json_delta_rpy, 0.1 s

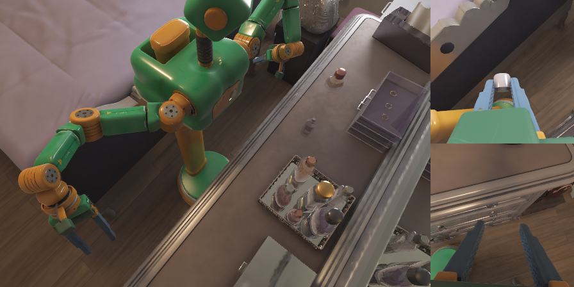R 152 -543 1134, 47 -18 -86, -35 -94 0, 54. L 39 357 962, -64 13 -76, 53 79 -31, 24. Camera 427 -408 1818, -29 34 -89, 78 63 -1

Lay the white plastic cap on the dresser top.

{"left": {"position": {"x": 17.5, "y": 0.3, "z": 16.6}, "rotation": {"roll": -0.8, "pitch": -2.8, "yaw": -0.5}, "grip": 0.00}}
